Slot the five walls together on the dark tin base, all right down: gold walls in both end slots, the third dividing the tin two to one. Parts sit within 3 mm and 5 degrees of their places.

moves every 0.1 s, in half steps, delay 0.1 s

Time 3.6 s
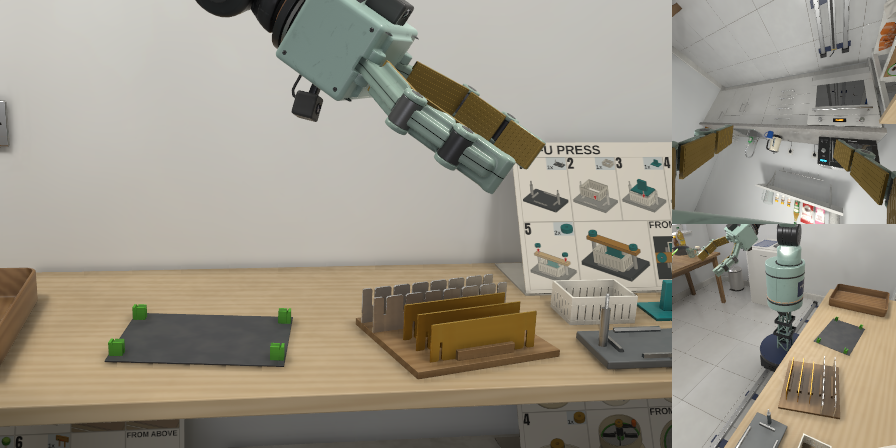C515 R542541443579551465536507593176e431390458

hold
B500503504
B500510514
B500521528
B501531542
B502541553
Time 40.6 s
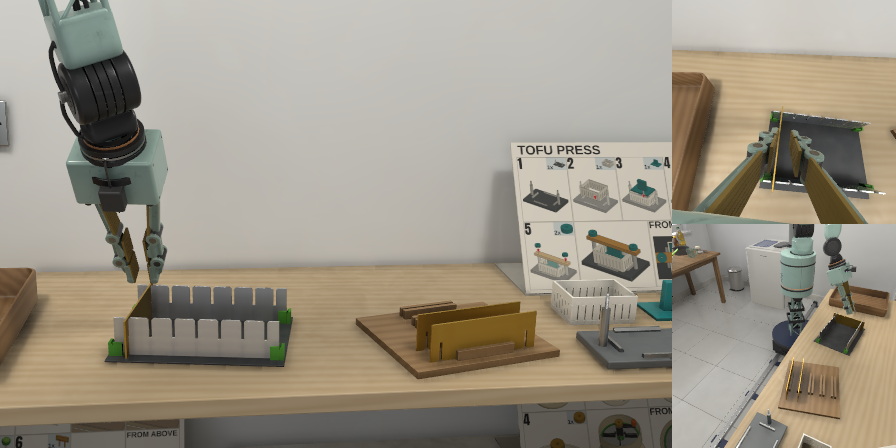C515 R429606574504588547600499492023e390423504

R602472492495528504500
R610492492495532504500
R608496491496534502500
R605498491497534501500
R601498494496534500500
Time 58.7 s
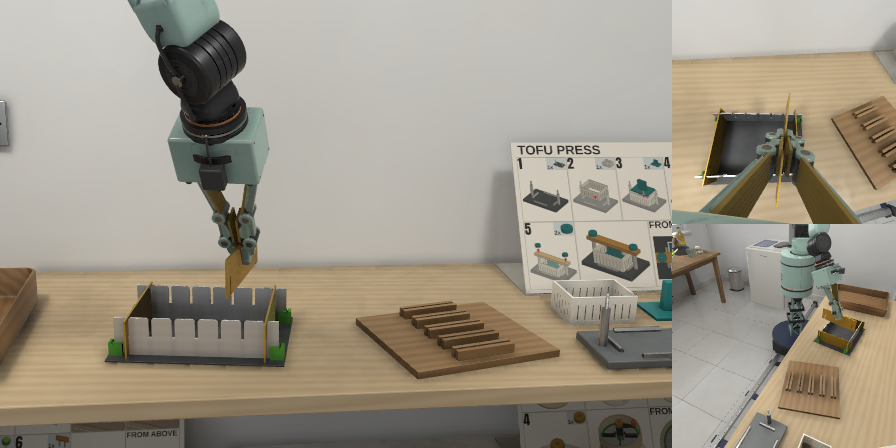C515 R463600571508588547599498486002e402428496

R400518515500482504500
R414528512500490504500
R445536508
R472534503
R490522501
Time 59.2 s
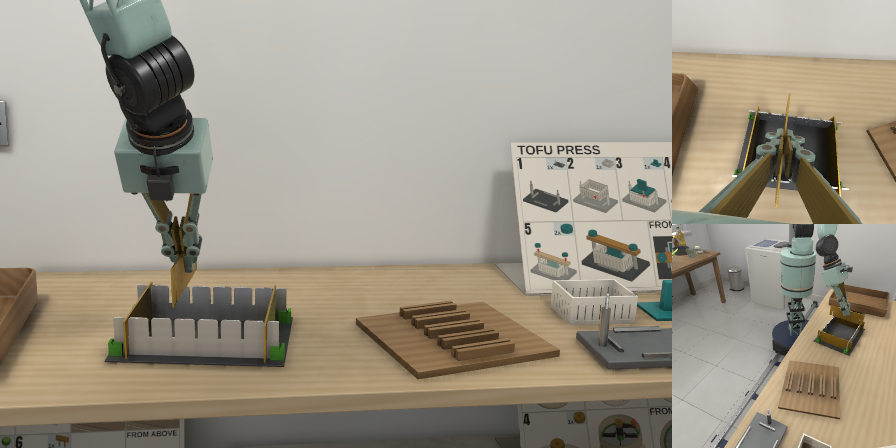C515 R442607574503588547600499496002e397427502

hold
R500498500500498500500
hold
hold
R500506500
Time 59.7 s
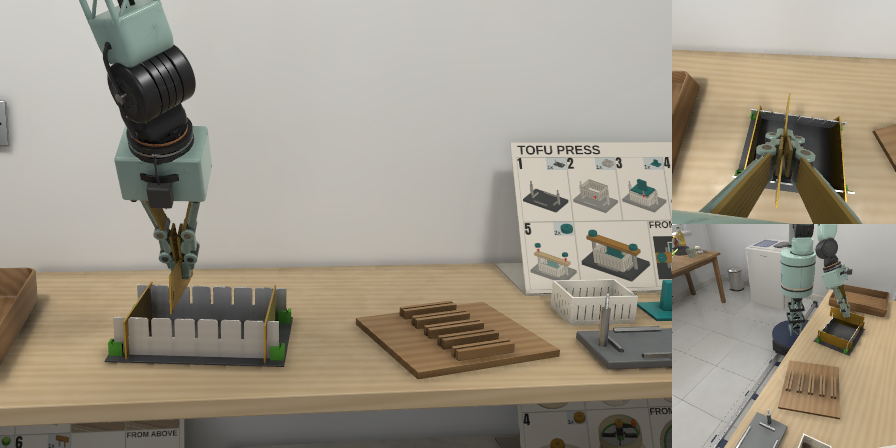C515 R441608575501588547600500498002e398428502

R500514500
R500522500
R500522500
R500526500501502498500
R500532500
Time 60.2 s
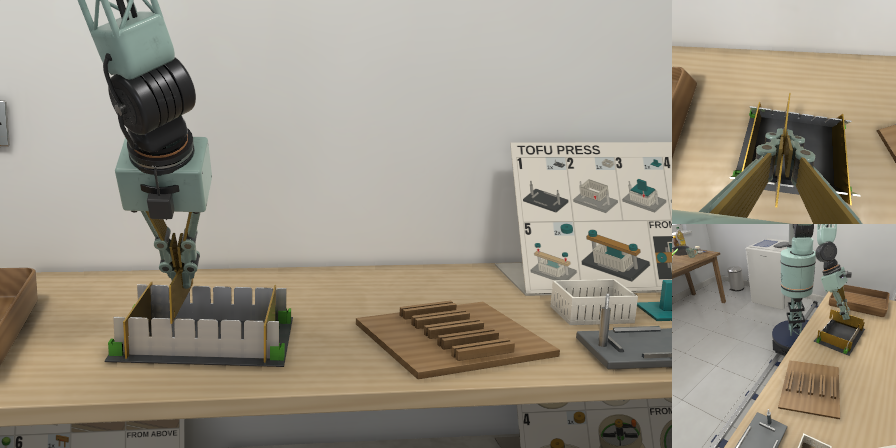C515 R441612575501588548600500498002e400431504

R500538500
R500542500
R500546500
R500542500
R501530498
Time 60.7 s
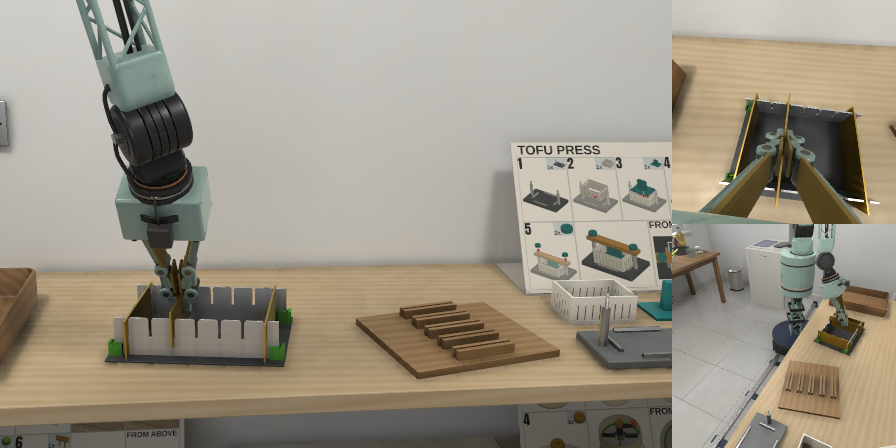C515 R441623575502588548600499497002e405438508

R501518498
hold
hold
R500504500499500502517
hold
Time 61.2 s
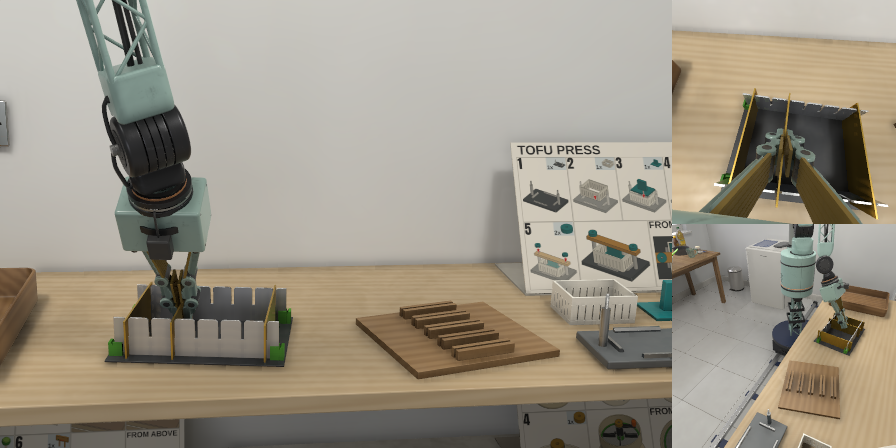C515 R441626575502588548600499497002e407441509

hold
hold
hold
hold
hold
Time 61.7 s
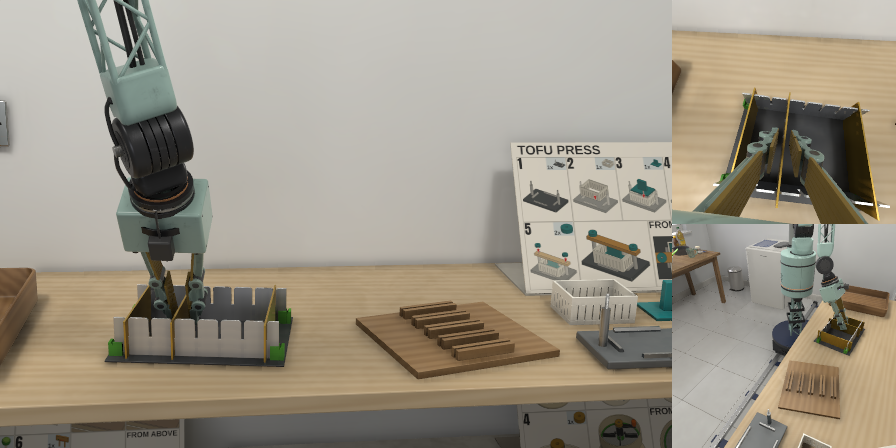C515 R441627575502588548600500497023e407442509

hold
R500488500500500500540
R500472500500500500540
R500450500500500500540
R500432500500500500540
R497416498500498500538
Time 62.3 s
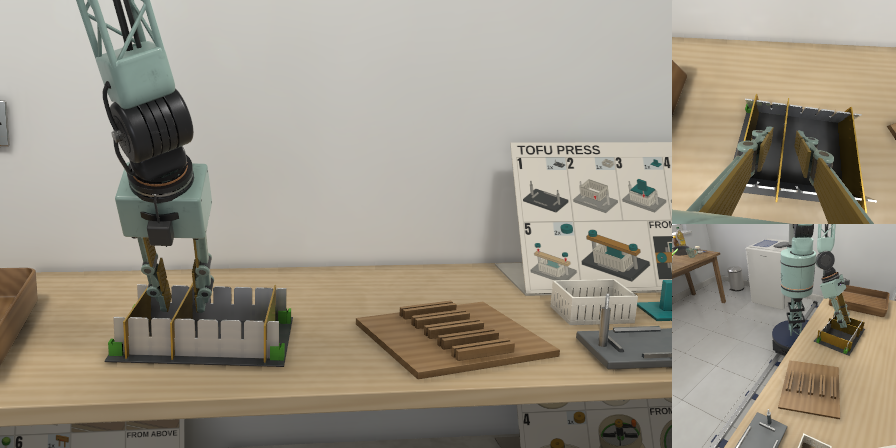C515 R441619575502588548600499497052e404438507

R493406496
R490404489
R485406483
R481416481499500502500
R481428481
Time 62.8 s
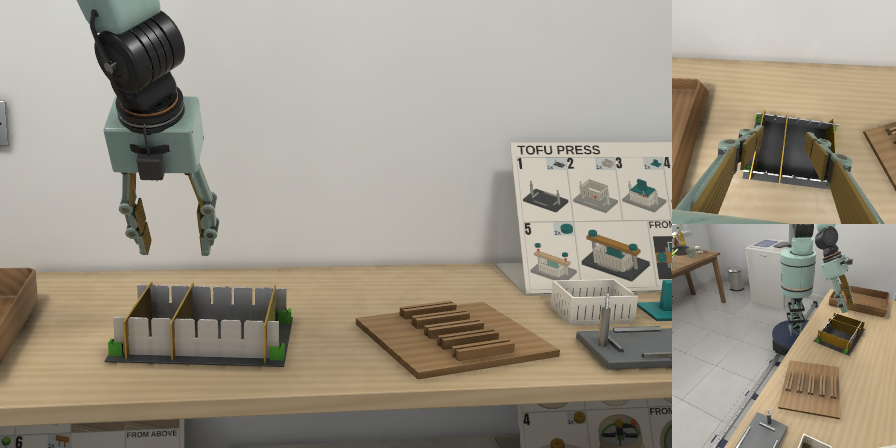C515 R439595572503588548600499497082e391420497

R485448486
R490466489
R495486497
R498496499
hold
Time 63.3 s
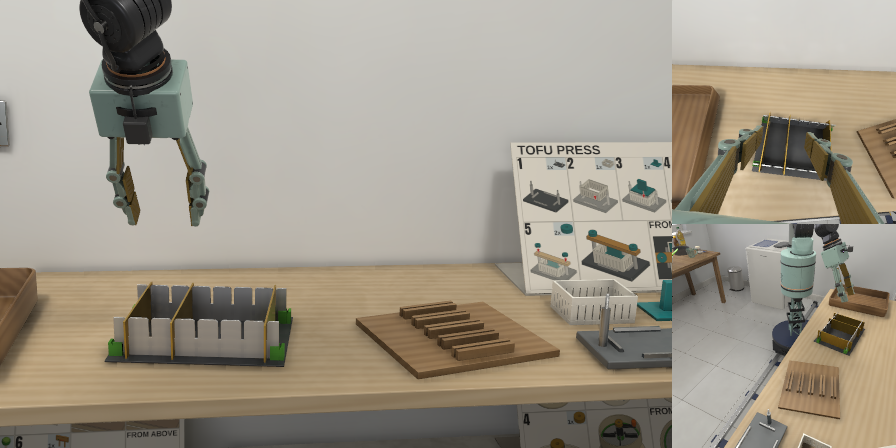C515 R436584569502588548600499497082e383411490

hold
hold
hold
hold
hold
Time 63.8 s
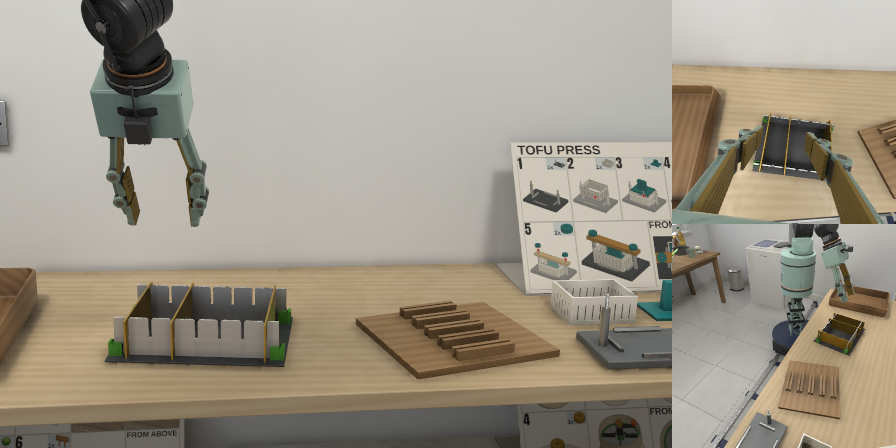C515 R436585569502588548600499497082e383411490

hold
hold
hold
hold
hold
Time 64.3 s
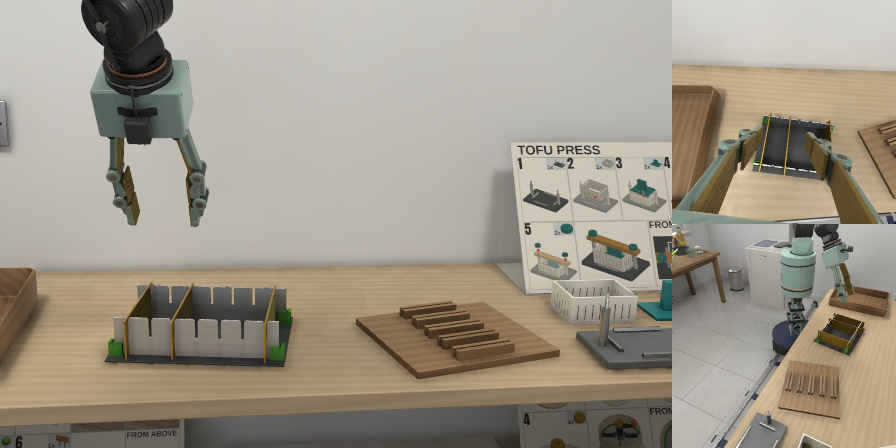C515 R436585569502588548600499497082e383411490

done
